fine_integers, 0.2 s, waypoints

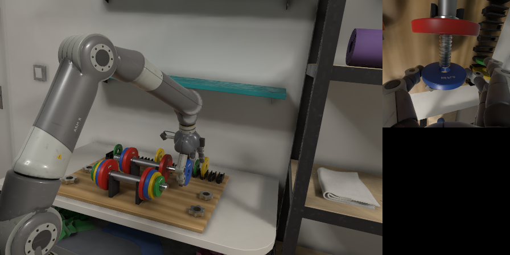R 653 -125 96, 25 2 -97, 97 7 25, 92, tips 0 -64 176, 30 95 176, 0 52 178, -30 95 176. Base. Camera -299 -486 522, 91 34 -24, 37 -92 9
65325,-12477,9636,20195,21633,2719,9182,0,-6350,17597,3034,9463,17619,0,5161,17790,-3034,9491,17630,0,0,0

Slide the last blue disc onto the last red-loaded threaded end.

65245,-11948,9923,20197,21641,2715,7678,0,-2685,17180,3034,9561,17596,0,-109,16273,-3034,9481,17638,0,0,2
